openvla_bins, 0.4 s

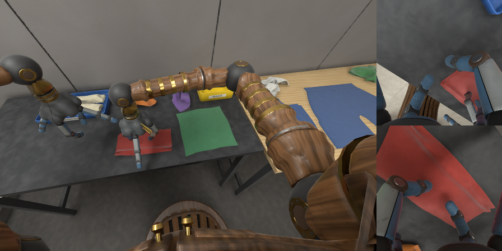R -221 63 713, -1 58 81, -99 8 -7, 44, tips 0 -32 179, 146 0 157, 0 32 178, -146 0 158. L -468 8 639, 0 58 81, -17 -80 57, 40, tips 0 30 179, 146 0 157, 0 -30 179, -146 0 158. Base. Head -10 54. Camera 653, 0 -58 -81

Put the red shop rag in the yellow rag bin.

128 131 133 128 128 128 58 128 128 128 128 128 128 128 128 128 128 128 128 128 128 128 128 128 128 53 128 128 128 128 128 128 128 128 128 128 128 128 128 128 128 128 128
